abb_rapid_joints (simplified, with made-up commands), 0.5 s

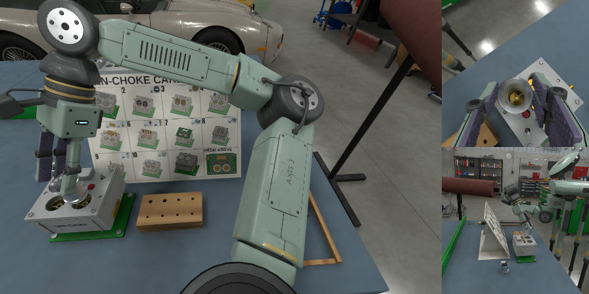R joints 12 105 -63 111 141 -86 132, 372 344 1054, -52 21 -83, 37 93 0, 45. Torso joints 602. Base. Head 13 45. Camera 235 18 1335, 69 15 -70, 22 -98 0
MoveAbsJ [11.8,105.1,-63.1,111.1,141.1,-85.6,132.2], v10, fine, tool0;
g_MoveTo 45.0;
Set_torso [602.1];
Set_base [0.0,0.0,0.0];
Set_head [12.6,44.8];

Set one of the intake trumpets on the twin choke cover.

MoveAbsJ [11.6,105.0,-63.9,111.4,140.5,-84.6,132.2], v20, fine, tool0;
g_MoveTo 35.5;
Set_base [-0.1,0.1,0.0];
